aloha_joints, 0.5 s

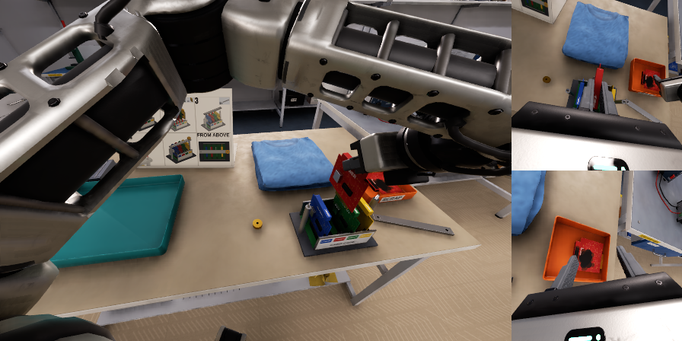R joints 86 50 -89 89 -125 56 -4, 636 -277 134, 69 -2 -73, 58 -60 56, 70. L joints 117 -13 -98 87 -99 100 119, 426 -92 237, 61 27 -74, 41 -91 0, 11. Torso joints 360. Base. Head 16 40. Camera 122 23 442, 74 20 -64, 27 -96 0
[2.037, -0.225, -1.705, 1.514, -1.728, 1.747, 2.085, 0.10, 1.493, 0.874, -1.548, 1.545, -2.177, 0.981, -0.071, 0.64, 0.360, 0.000, 0.000, 0.000, 0.271, 0.700]

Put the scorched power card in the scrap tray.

[2.029, -0.228, -1.713, 1.515, -1.734, 1.742, 2.091, 0.00, 1.467, 1.005, -1.476, 1.465, -1.605, 0.974, -0.730, 0.38, 0.360, 0.000, 0.000, 0.000, 0.270, 0.700]
